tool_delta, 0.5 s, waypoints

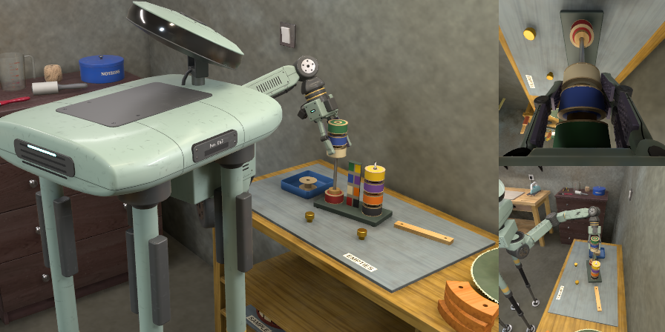R 256 661 1818, 38 87 -32, 65 0 76, 57. Base. Camera 866, 0 37 93, 100 0 0

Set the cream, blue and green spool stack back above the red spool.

R505500510500500500496 B500500500
